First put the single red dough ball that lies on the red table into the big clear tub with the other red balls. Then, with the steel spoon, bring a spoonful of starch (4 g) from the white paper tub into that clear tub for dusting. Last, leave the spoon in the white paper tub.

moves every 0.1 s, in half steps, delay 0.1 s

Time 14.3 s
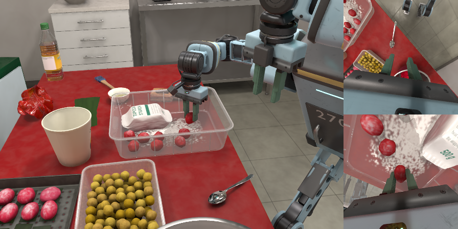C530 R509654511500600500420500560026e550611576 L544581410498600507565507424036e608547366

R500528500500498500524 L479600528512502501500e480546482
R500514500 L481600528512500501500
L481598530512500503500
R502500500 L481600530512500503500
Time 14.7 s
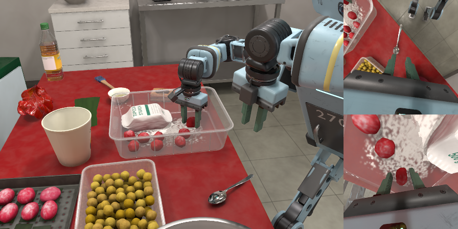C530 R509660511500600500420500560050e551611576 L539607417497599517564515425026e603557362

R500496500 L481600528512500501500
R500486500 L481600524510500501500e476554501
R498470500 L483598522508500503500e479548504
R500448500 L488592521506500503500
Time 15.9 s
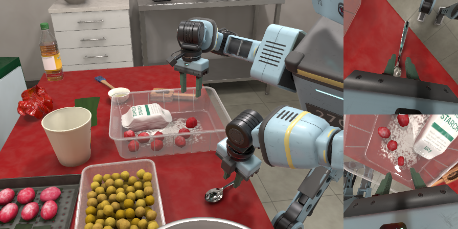C530 R509628511500600500420500560050e544604574 L533656427495596527564524427026e592587363

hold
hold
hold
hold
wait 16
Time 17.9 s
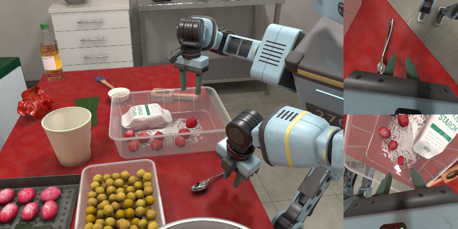C530 R509626511500600500420500560050e543603573 L533656427495596527564524427026e592587364

hold
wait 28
L491494509504502502500
L479490522507504505500
L466492534509506507500
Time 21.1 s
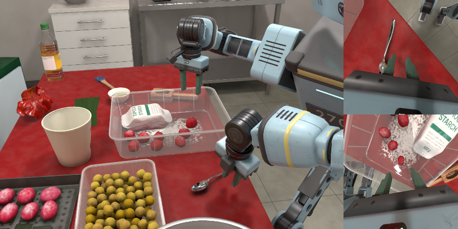C530 R509626511500600500420500560050e543603573 L532656428495596528563525427026e592587364

L459496542511508509500
L463502538509506509500
L475508527507504507500
L486506515
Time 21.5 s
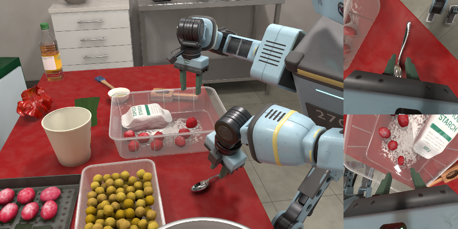C530 R509626511500600500420500560050e543603573 L525655436491593535558534426026e589591369

hold
L500500500
hold
hold
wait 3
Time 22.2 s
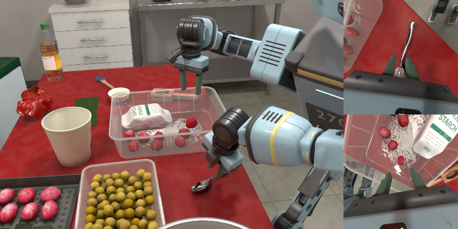C530 R509626511500600500420500560050e543603573 L523656438490592537557536426026e588593371

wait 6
L500502500
L500506500
L500510500
L500510500
L500510500500498500500
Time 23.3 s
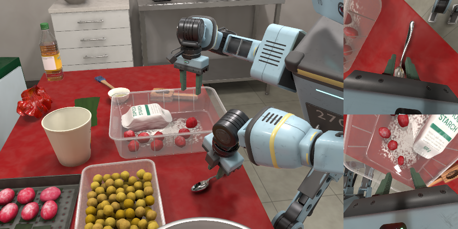C530 R509626511500600500420500560050e543603573 L523657438490592537557536426026e588593371

L500510500
L500510500
L500510500
L500510500e500498502
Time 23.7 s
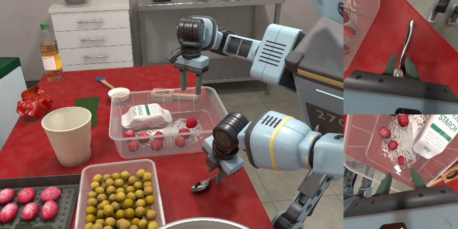C530 R509626511500600500420500560050e543603573 L523659438489592537557536426026e588595371

L500510500
L500510500
L500512500
L500510500
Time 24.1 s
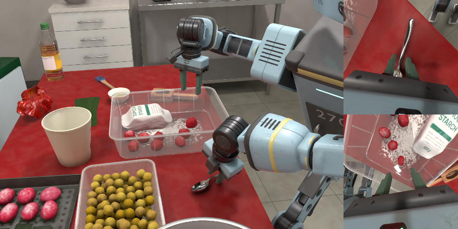C530 R509626511500600500420500560050e543603574 L523662438489592537557536426026e588595371

L500500500
hold
hold
hold
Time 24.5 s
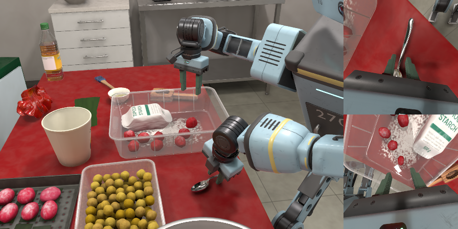C530 R509626511500600500420500560050e543603574 L523662438489593536557536426026e588595371

hold
hold
L500502500
L500502500500500500474
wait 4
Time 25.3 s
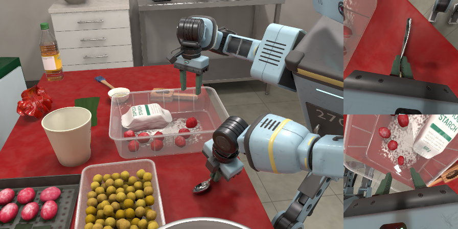C530 R509626511500600500420500560050e543603574 L523662438489592537557536426006e588595371

hold
hold
L498490500
L500474500
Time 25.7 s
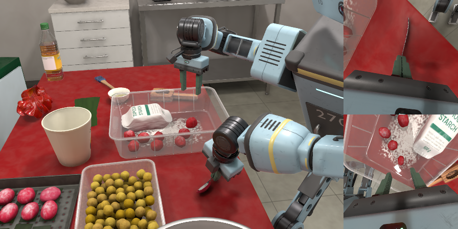C530 R509626511500600500420500560050e543603574 L523662438489592537557536426001e588595371

L500452500
L500442500
L500460500
L500486500
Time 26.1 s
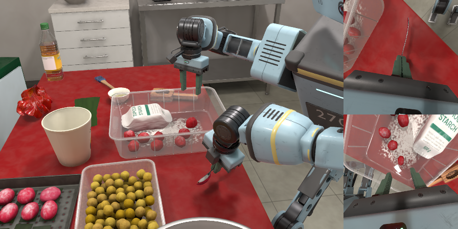C530 R509626511500600500420500560050e543603574 L523653438489592537557536426001e588591371

hold
hold
hold
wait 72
R500500496498500500497 L500498500
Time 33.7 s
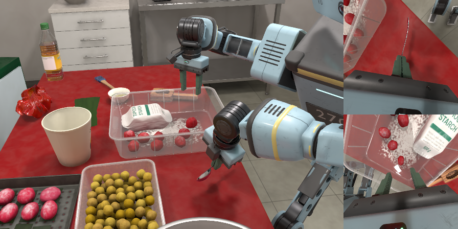C530 R509626511500600500420500560050e543603574 L523651438489592537557536426001e588590371

R500494480492504497500 L497486494504494496500
R501486460485508494497 L493472487509486493500
R502478430473512489500 L487452476513476489500
R503470406463516486497 L483434468520468486500
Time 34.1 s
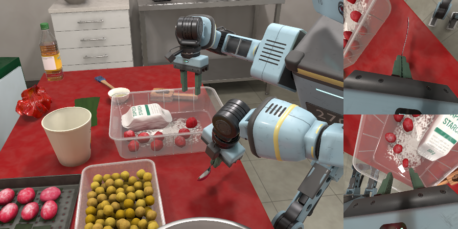C530 R510624505503600491423508563044e541602573 L522647436490591540564537432001e589589369

R502462394457518485500 L478424459526460485500
R501460387453520485497 L475424457530456485500
R501458385452520482500 L473428455532454485500e524490463
R501456385452520482497 L473436455534454488500e529492459
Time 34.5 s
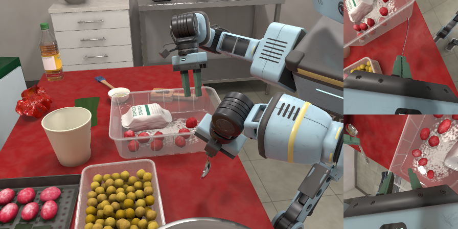C530 R510617485510593464433533566038e534599568 L518632428486584552582539459001e593587363

R501456385454520483500 L471446454533454492500
R499456387454520483497 L473458457531456493500
R498456393453520485500 L478472467525466497500
R499458401457520485500 L484482478516478498500
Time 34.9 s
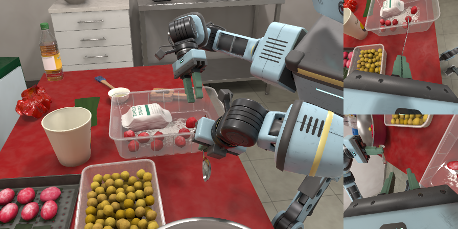C530 R510607457514570430451567556032e528595564 L511620417469570565593537503001e599586354

R499466423465514488500 L493492489508490499500
R498478449477510493500
R499490476488506497500 L500500500
R501496492
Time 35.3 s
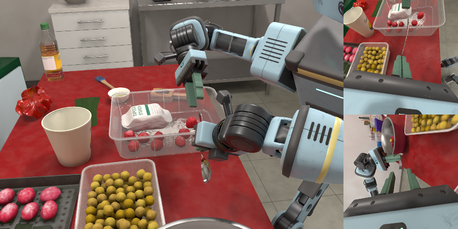C530 R510600442511552415462581545032e525593560 L510618415465566566592537512001e601587352

R500500500498500500500
R500500500
hold
hold
hold
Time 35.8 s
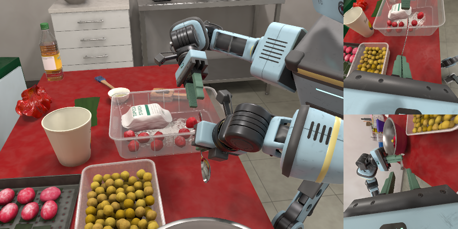C530 R510600442511551415462581544032e524593560 L510618415465566566592537512001e600587352

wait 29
R502510486
R503522470498500500496
R505530456
R505532452
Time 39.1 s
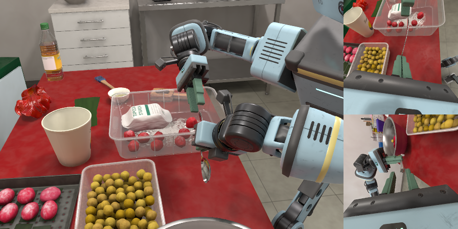C530 R510603437511550414462582543028e523592559 L510618415465566566592537512001e600587352

R507528457
R506520464498500500472
R504510480
R501502494
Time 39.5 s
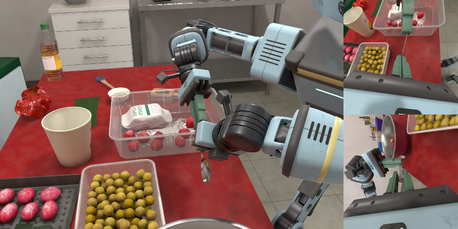C530 R511609429511550414462582543012e518588552 L510618414465566566592537512001e600587352

hold
L499500506502500500540
L499500506502500500540
L500500502500500500534
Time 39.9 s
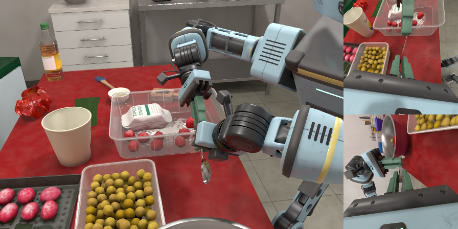C530 R512609428511550414462582543012e517588552 L510618415465566566592537512009e601587351

hold
hold
hold
R498498504 L500498498
R494492515 L505492491
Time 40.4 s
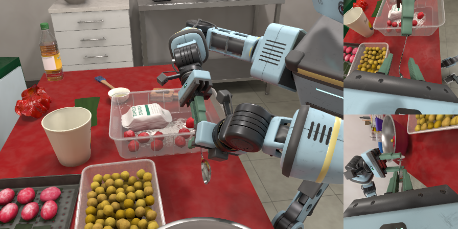C530 R512609428511550414462582543012e517588552 L510618415465566566592537512043e600587352

R486484531 L510480481
R472474551502502504500 L520466468
R458464566505504509500 L527456457
R440460566508508519500 L538452446
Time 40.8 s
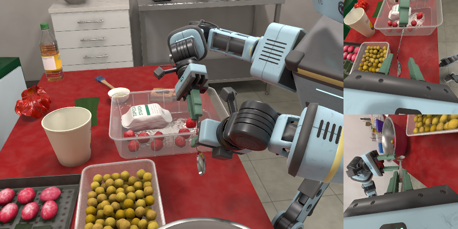C530 R509607433511550414462582543012e521591556 L511615412465566566592537512043e603585349

R421458557513514528500 L545452443
R406460548516520536500e502496502 L548456447e551476461
R399462541519522542500 L549466455
R396466545522522541500 L540474468
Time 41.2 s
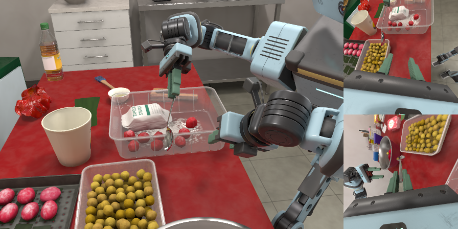C530 R492597448491558419451569554012e524592560 L522604399465566566592537512043e613581340

R396472551524522539500 L525484479
R397482557528520533500 L511492489
R400492561531520530500
R404498566531520526500
